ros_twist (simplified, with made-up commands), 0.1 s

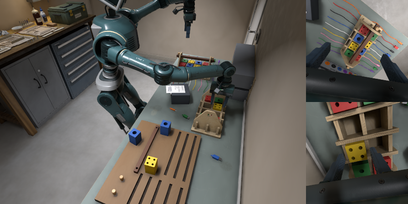R 615 -328 937, 0 -1 -100, -94 34 0, 55. L 468 110 1163, 0 0 -100, 0 100 0, 110. Base. Camera 322 -1100 1599, -6 76 -65, 100 5 -3

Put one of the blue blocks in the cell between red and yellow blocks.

right_twist: {linear: {x: -0.101, y: -0.054, z: 0.150}, angular: {x: 0.00, y: 0.00, z: 0.00}}
right_gripper: {position: 0.055}
left_twist: {linear: {x: 0.000, y: 0.000, z: 0.000}, angular: {x: 0.00, y: 0.00, z: 0.00}}
left_gripper: {position: 0.110}
cmd_vel: {linear: {x: 0.000, y: 0.000}, angular: {z: 0.00}}
